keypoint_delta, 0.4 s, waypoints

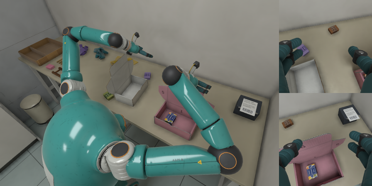R 223 508 536, 60 64 48, 62 0 -78, 86, tips 0 -52 146, 12 51 147, -12 51 147. L -14 505 835, 60 64 48, 62 0 -78, 85, tips 0 52 145, 12 -51 147, -12 -51 146. Base. Camera 855, -7 71 70, 100 10 0

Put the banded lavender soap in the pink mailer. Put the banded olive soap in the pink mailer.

R500500500497500504503500497t500500500i500500500m500500500 L500500500503500496497500503t500500500i500500500m500500500 B498517510
